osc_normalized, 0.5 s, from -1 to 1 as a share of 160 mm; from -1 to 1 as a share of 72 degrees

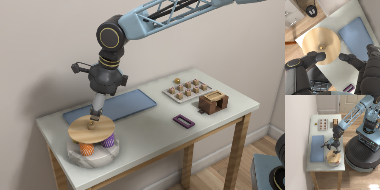R 688 -39 141, 28 -3 -96, 14 -99 8, 36, tips 0 -31 157, 30 109 169, 0 28 160, -30 109 169. Camera 368 702 676, 19 -83 -52, -98 -22 -1

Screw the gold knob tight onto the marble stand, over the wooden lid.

[-0.271, -0.662, -0.099, -0.046, 0.030, 0.340, 0.51, 0.000, 0.000, 0.000, 0.000, 0.060, -0.047, 0.000, 0.000, 0.000, 0.000, 0.073, -0.060]
